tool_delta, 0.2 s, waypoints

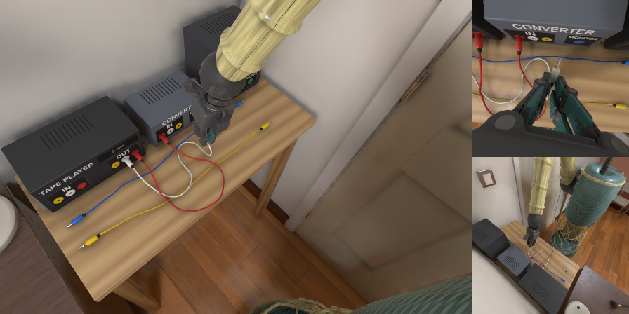R -23 598 445, -15 98 14, 85 6 52, 10. Camera 679, 8 84 54, 100 -9 0

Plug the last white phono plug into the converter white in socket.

R491480511499489487490
